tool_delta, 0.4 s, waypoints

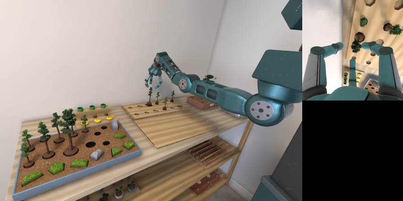R 34 294 1037, -13 97 19, 18 21 -96, 56, tips 0 -36 152, 31 18 152, -31 18 152. Base. Camera 477, 4 37 93, 99 -10 0

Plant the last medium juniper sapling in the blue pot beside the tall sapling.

R505511561500500500497t500503500i498499500m502499500 B500500500
